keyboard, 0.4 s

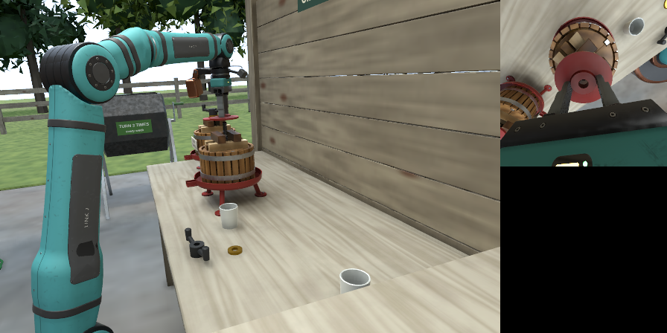R -101 125 1201, 0 100 0, -18 0 -98, 46. Camera 457, -1 26 96, 100 5 0

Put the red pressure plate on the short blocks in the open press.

> f29 x10
